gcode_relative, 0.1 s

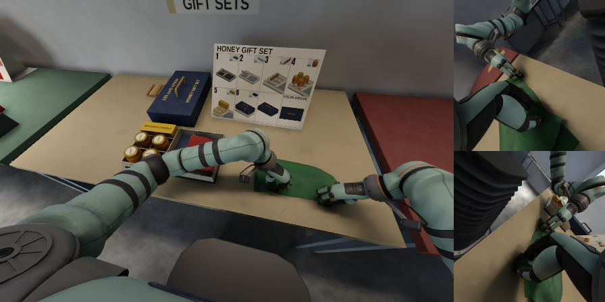R 369 -242 23, 0 0 -100, 7 100 0, 21, tips 13 24 104, 18 57 105, 4 58 105. L 387 -77 25, 0 -1 -100, 7 100 -1, 19, tips 13 -24 104, 18 -55 105, 3 -57 105. Base. Camera 163 17 511, 56 16 -81, 22 -97 -4

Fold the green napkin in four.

T1 G91 G1 X0.0 Y0.0 Z0.0 A0.0 B0.0 C0.0 S17.5
T1 M100 (thumb) -0.4 -1.4 0.7
T2 G91 G1 X0.0 Y0.0 Z0.0 A0.0 B0.0 C0.0 S19.7
T2 M100 (thumb) -0.6 7.5 2.0
T2 M100 (index) 0.0 -4.7 1.2
T2 M100 (middle) 0.1 -1.8 1.6
